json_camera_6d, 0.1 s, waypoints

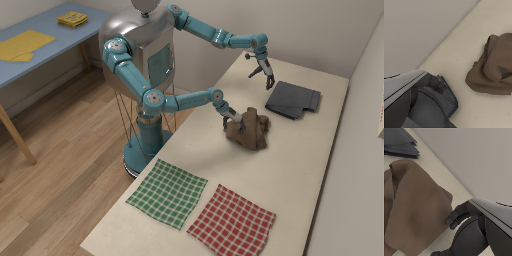R 204 3 1387, 0 70 71, 94 24 -24, 57, tips 15 11 124, 21 83 125, 4 83 125. L 366 -250 1500, -22 58 78, -80 -57 20, 96, tips 15 12 123, 21 -106 124, 4 -106 125. Base. Camera 1852, 0 -71 -71
{"right": {"position": [0.204, 0.003, 1.387], "rotation": [0.338, -0.668, 0.663, 0.941, 0.243, -0.236], "gripper": 0.057, "thumb": [0.015, 0.011, 0.124], "index": [0.021, 0.083, 0.125], "middle": [0.004, 0.083, 0.125]}, "left": {"position": [0.366, -0.250, 1.500], "rotation": [-0.560, 0.581, -0.590, -0.799, -0.568, 0.200], "gripper": 0.096, "thumb": [0.015, 0.012, 0.123], "index": [0.021, -0.106, 0.124], "middle": [0.004, -0.106, 0.125]}, "base": [0.000, 0.000, 0.000]}

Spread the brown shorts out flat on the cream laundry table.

{"right": {"position": [0.208, 0.010, 1.397], "rotation": [0.334, -0.672, 0.661, 0.942, 0.241, -0.232], "gripper": 0.057, "thumb": [0.015, 0.011, 0.124], "index": [0.021, 0.083, 0.125], "middle": [0.004, 0.083, 0.125]}, "left": {"position": [0.366, -0.250, 1.500], "rotation": [-0.561, 0.581, -0.590, -0.799, -0.568, 0.200], "gripper": 0.096, "thumb": [0.015, 0.012, 0.123], "index": [0.021, -0.106, 0.124], "middle": [0.004, -0.106, 0.125]}, "base": [0.000, -0.001, -0.001]}
